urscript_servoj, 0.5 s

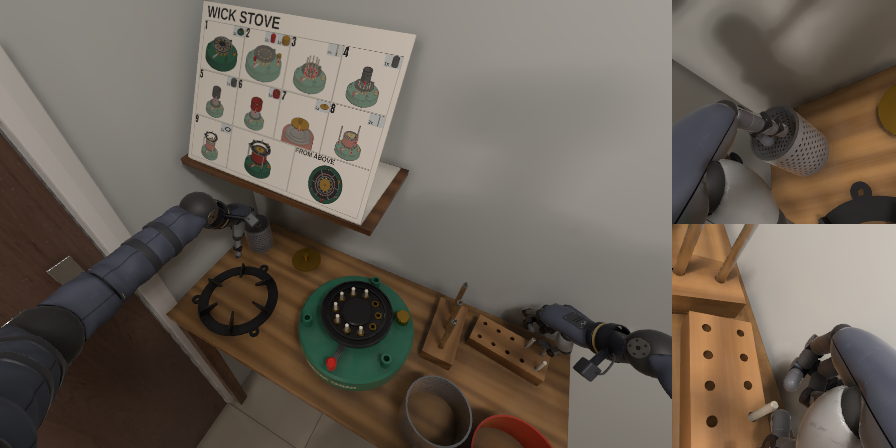R joints 15 56 -36 82 83 -31 -35, 518 -369 78, 9 5 -99, 85 51 10, 9, tips 18 30 106, 18 64 108, 7 44 74, -9 40 66, -22 39 59. L joints 37 40 -39 72 42 -50 16, 644 347 132, 0 0 -100, -100 4 0, 94, tips 15 8 124, 24 -102 126, 6 -102 126, -10 -40 66, -22 -39 60. Torso joints 828. Base. Camera 129 14 770, 68 12 -72, 18 -98 0
servoj([0.2603, 0.9812, -0.6298, 1.4311, 1.4409, -0.5466, -0.6056]) # right
rq_move(232) # right
set_thumb([0.018, 0.030, 0.106]) # right
set_index([0.018, 0.064, 0.108]) # right
set_middle([0.007, 0.044, 0.074]) # right
set_ring([-0.009, 0.040, 0.066]) # right
set_little([-0.022, 0.039, 0.059]) # right
servoj([0.6373, 0.7045, -0.6787, 1.2522, 0.7293, -0.8788, 0.2793]) # left
rq_move(4) # left
set_thumb([0.015, 0.008, 0.124]) # left
set_index([0.024, -0.102, 0.126]) # left
set_middle([0.006, -0.102, 0.126]) # left
set_ring([-0.010, -0.040, 0.066]) # left
set_little([-0.022, -0.039, 0.060]) # left
set_torso([0.828])
set_base([0.000, 0.000, 0.0000])

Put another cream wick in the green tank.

servoj([0.2590, 0.9385, -0.6331, 1.3705, 1.4647, -0.5327, -0.6720]) # right
rq_move(237) # right
set_thumb([0.018, 0.032, 0.107]) # right
set_index([0.018, 0.062, 0.109]) # right
set_middle([0.006, 0.044, 0.075]) # right
set_ring([-0.010, 0.040, 0.066]) # right
set_little([-0.021, 0.039, 0.059]) # right
rq_move(5) # left
set_thumb([0.015, 0.008, 0.125]) # left
set_index([0.024, -0.101, 0.126]) # left
set_middle([0.006, -0.102, 0.125]) # left
set_ring([-0.011, -0.040, 0.066]) # left
set_little([-0.021, -0.039, 0.060]) # left
set_base([0.000, 0.000, -0.0003])
